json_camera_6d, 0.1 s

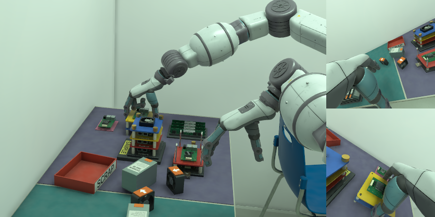R -88 34 1671, -6 93 36, -99 -10 11, 60, tips 21 2 154, 22 110 155, 9 55 79. L 187 128 1129, -5 93 36, 99 0 16, 119, tips 22 14 152, 30 -130 154, 6 -130 154. Camera 695, 5 -93 -36
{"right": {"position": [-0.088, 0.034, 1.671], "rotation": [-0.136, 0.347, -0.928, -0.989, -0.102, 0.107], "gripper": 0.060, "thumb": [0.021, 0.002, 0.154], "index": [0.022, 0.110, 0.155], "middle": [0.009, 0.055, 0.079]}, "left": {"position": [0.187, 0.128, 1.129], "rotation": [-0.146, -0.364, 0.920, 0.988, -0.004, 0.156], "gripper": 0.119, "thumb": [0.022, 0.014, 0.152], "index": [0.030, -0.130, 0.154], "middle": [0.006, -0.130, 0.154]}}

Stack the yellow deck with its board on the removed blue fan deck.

{"right": {"position": [-0.087, 0.037, 1.672], "rotation": [-0.136, 0.348, -0.928, -0.989, -0.103, 0.107], "gripper": 0.045, "thumb": [0.022, 0.030, 0.154], "index": [0.023, 0.081, 0.154], "middle": [0.009, 0.055, 0.079]}, "left": {"position": [0.187, 0.127, 1.129], "rotation": [-0.146, -0.365, 0.920, 0.988, -0.003, 0.156], "gripper": 0.119, "thumb": [0.022, 0.014, 0.152], "index": [0.030, -0.130, 0.154], "middle": [0.006, -0.130, 0.154]}}
